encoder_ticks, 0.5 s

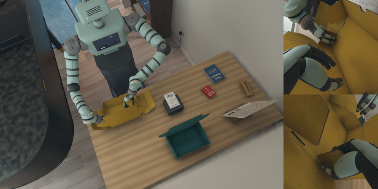R joints 43 33 -15 73 100 -93 -46, 573 -211 16, 18 0 -98, 8 100 2, 0, tips 17 37 102, 22 46 105, 5 47 104. L joints 89 41 -87 96 73 -41 11, 541 -13 99, 37 6 -93, -17 99 -1, 30, tips 13 -20 104, 18 -61 105, 3 -64 105. Torso joints 221. Base. Camera 1002 30 1250, -40 5 -92, 36 93 -11
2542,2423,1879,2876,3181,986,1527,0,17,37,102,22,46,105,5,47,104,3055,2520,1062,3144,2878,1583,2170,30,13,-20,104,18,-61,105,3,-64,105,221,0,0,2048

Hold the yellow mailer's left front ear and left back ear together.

2541,2419,1877,2865,3175,989,1519,0,24,61,87,17,31,97,4,37,100,2881,2594,1108,3306,2456,1505,2300,21,13,-21,105,18,-57,105,3,-57,105,221,0,0,2048
